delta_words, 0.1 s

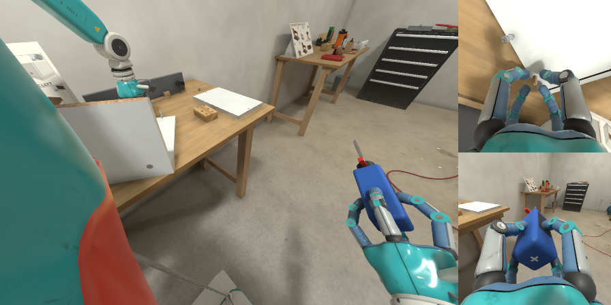R 252 230 132, 30 -3 95, 69 70 -20, 35, tips 0 -23 122, 24 0 122, 0 25 122, -24 0 122. L -336 281 528, -1 100 0, 56 1 -83, 26, tips 0 20 123, 19 0 123, 0 -20 123, -20 0 123. Base. Head 45 42. Camera 322, 0 67 74, 100 0 0

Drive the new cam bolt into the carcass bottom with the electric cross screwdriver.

R up 1 tipaway 0 close 15t500534474i453506455m499450450r548505450 L up 24 away 1 tipaway 0t500500500i500500500m500500500r499500500 B500500500
